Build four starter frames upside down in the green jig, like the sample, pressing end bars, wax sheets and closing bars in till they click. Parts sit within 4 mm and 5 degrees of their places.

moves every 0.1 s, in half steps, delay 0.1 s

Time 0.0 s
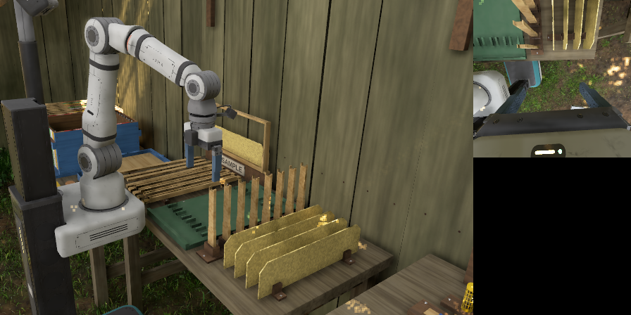C521 R480606496499600500563500423110e407523548

hold
B497500504
B488500514
B476499530
R497500497 B464499547
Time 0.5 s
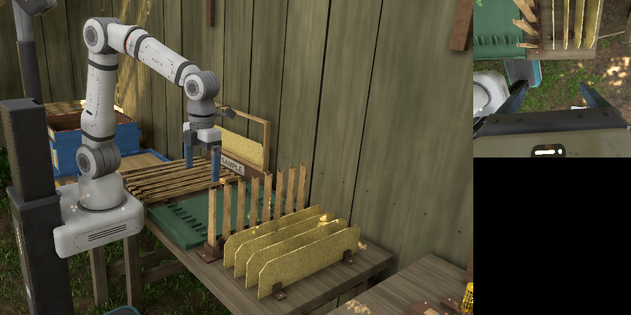C521 R478606495499600500565500424110e404523546

R498500500 B456499560
B452498569
R500500500 B453497574
B458497572
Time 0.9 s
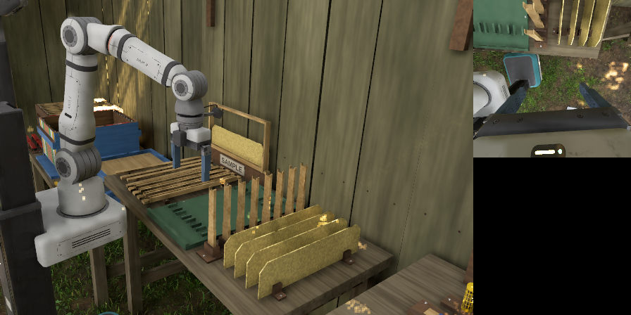C521 R469606496499600500575500433110e391523537

R501500503 B467496563
B478495545
R502500501
B498493499
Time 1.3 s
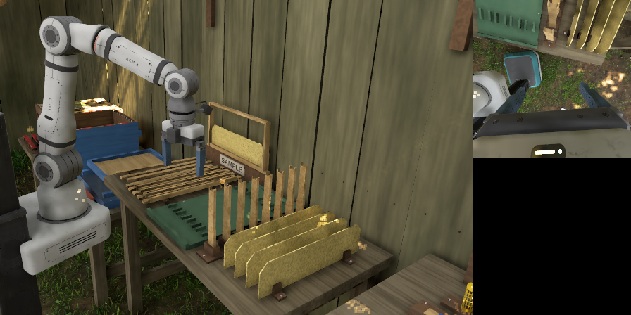C521 R466606501499600500581500441110e383523533

R503500499 B501492482
B501492463
R498500495 B502492443
B502492427
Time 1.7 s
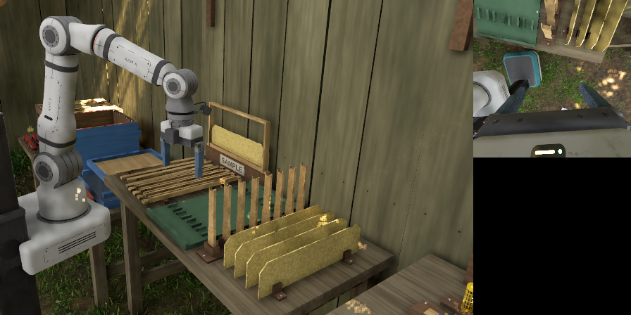C521 R465606493499600500576500435110e384523532

B503492413
R498500499 B503492405
B503492398
R501500498 B501493395
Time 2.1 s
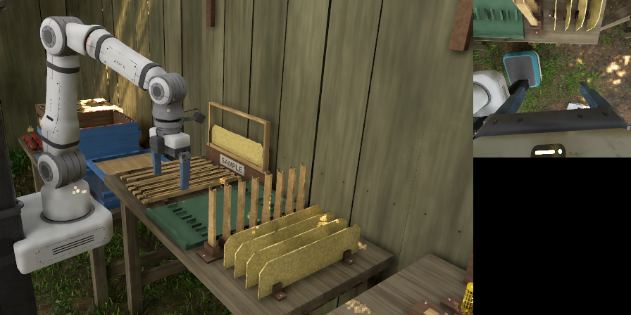C521 R457606474499600500562501422110e386523528

B501493393
B502492397
B501493406
B499495418
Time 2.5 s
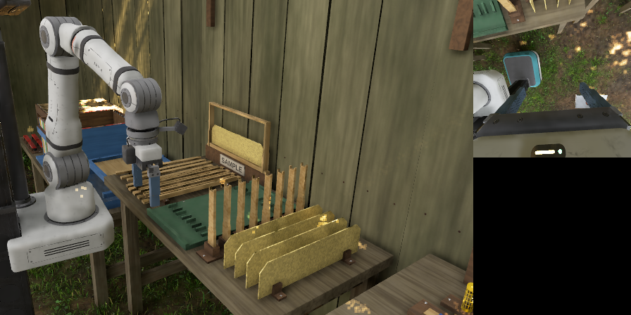C521 R447607457499600500547501412110e386523522

B500493430
R506502498 B501493448
B499495469
R495496506 B504494481
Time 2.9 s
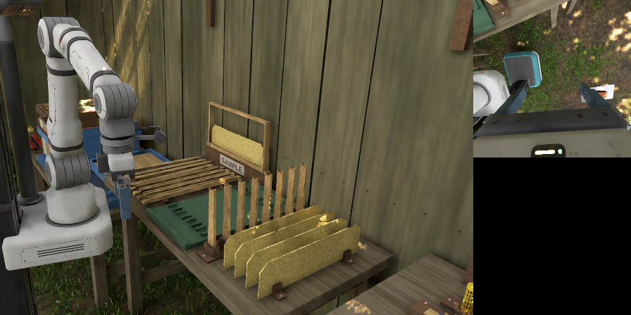C521 R436606447499600500535500406110e385523519

B515494490
R508504499 B529495499
B538497510
B540498514
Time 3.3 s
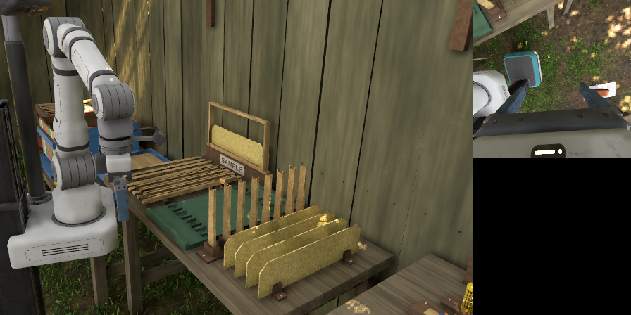C521 R443606447499600500532500405110e394523521

B535498515
B524498515
hold
hold
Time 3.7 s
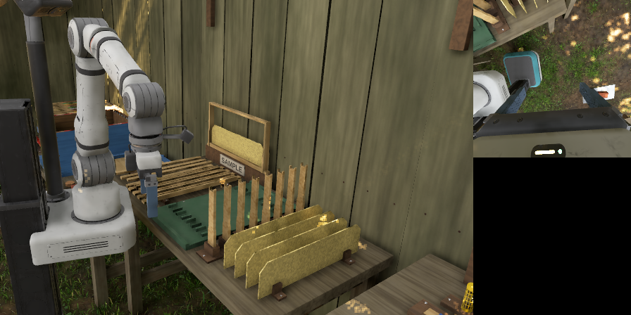C521 R455606451499600500533500406110e404523524

hold
hold
hold
R500500500
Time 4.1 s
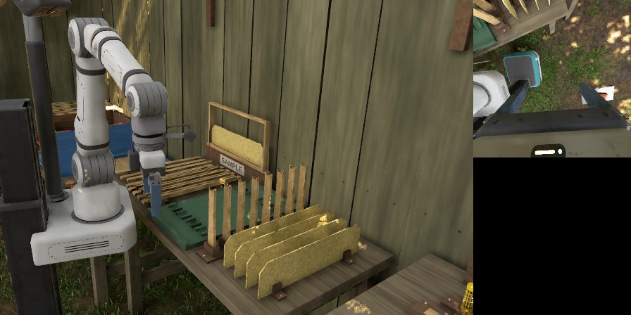C521 R455606451499600500534500406110e404523524

hold
hold
hold
hold
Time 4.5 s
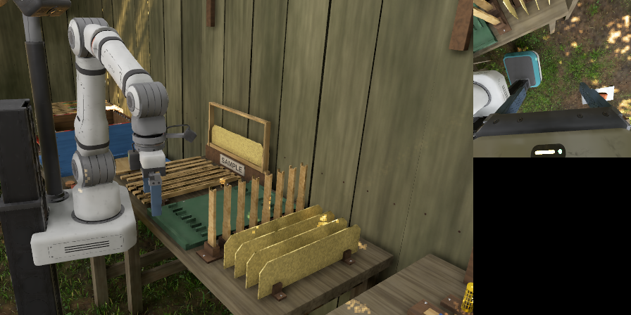C521 R455606451499600500534500406110e404523524

R501500524500498500460 B500500500
R504500552500496500460
R508498586500494500460
R510498604500492500460
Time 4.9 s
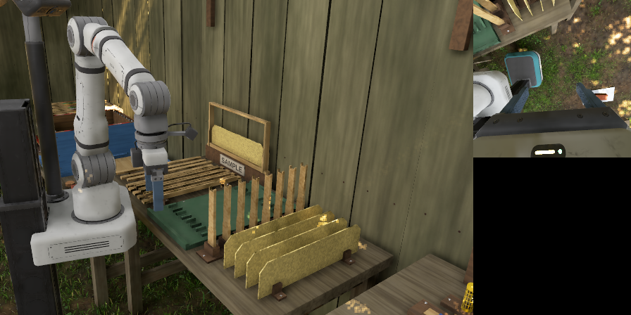C521 R456606463499600500537500407084e401522530

R511498615500490500460
R511498619500490500460
R510500622502490500466
R512500621502490500500
